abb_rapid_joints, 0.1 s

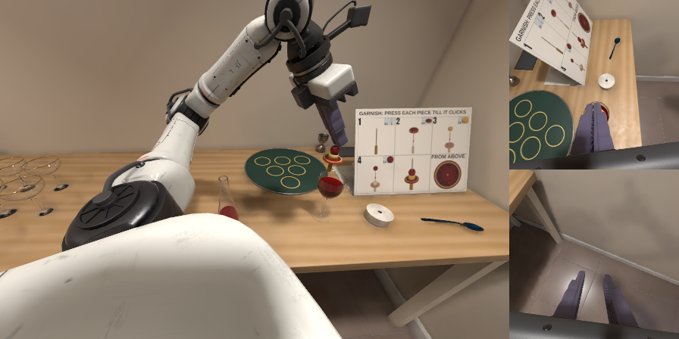R joints 112 63 -82 112 -91 99 58, 479 -312 198, 40 -7 -91, -16 -99 0, 34. L joints 101 73 -56 119 -85 98 35, 445 311 261, 56 -13 -82, -22 -98 0, 1. Torso joints 233. Base. Head 63 34. Camera 110 79 421, 38 74 -56, 89 -45 0
T_ROB_R: MoveAbsJ [111.8,62.8,-81.9,112.2,-91.0,99.2,57.6], vmax, fine, tool0;
T_ROB_R: g_MoveTo 33.6;
T_ROB_L: MoveAbsJ [100.9,72.5,-55.9,118.8,-85.3,98.3,34.8], vmax, fine, tool0;
T_ROB_L: g_MoveTo 1.4;
Set_torso [233.3];
Set_base [0.0,0.0,0.0];
Set_head [63.0,34.3];

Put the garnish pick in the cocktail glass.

T_ROB_L: MoveAbsJ [98.6,72.4,-57.2,118.8,-87.6,95.7,34.5], vmax, fine, tool0;
T_ROB_L: g_MoveTo 0.2;
Set_base [0.2,0.0,0.0];
